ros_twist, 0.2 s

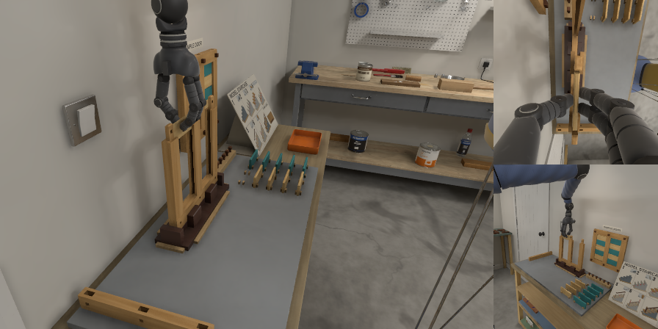R 860 -65 346, -4 0 -100, -100 2 4, 4, tips 0 -14 176, 15 12 178, -15 13 178. Base. Camera 492 643 637, 23 -85 -46, -96 -28 4

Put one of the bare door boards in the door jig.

twist: {linear: {x: -0.004, y: 0.000, z: -0.119}, angular: {x: -0.03, y: -0.28, z: 0.00}}
gripper: {position: 0.000}
thumb: {thumb_x: 0.000, thumb_y: 0.000, thumb_z: 0.000}
index: {index_x: 0.000, index_y: 0.000, index_z: 0.000}
middle: {middle_x: 0.000, middle_y: 0.000, middle_z: 0.000}
cmd_vel: {linear: {x: 0.000, y: 0.000}, angular: {z: 0.00}}
